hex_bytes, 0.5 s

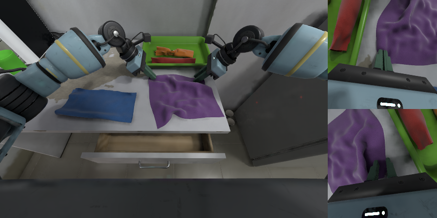R 146 360 393, -53 84 12, 24 1 97, 21. L -49 359 405, 57 82 1, 0 0 -100, 2. Base. Head 0 57. Camera 498, 0 84 54, 100 0 0

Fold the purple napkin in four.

7F37BE8087EA8077F6DCF800800800800800800F69800800800800800
